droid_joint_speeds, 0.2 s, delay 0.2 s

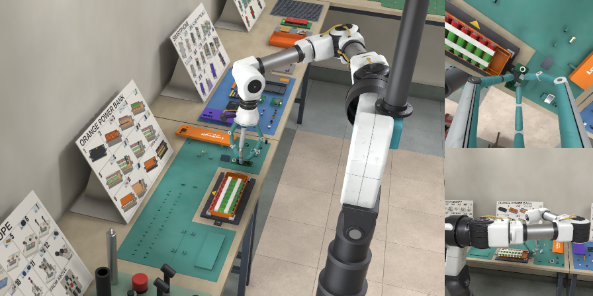R joints 75 77 -91 112 -100 76 -57, 400 -347 58, 1 0 -100, 4 -100 0, 28, tips 0 -19 198, 18 10 198, -18 11 199. Torso joints 405. Base. Camera 66 1356 1227, 19 -81 -55, -96 -27 6

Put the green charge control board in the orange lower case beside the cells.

[-0.02, -0.11, 0.01, 0.01, -0.04, 0.01, 0.13, 0.93, 0.000, 0.000, 0.000, 0.000, 0.000, 0.000, 0.000, 0.000, 0.000, 0.000, 0.000, 0.000, 0.00]
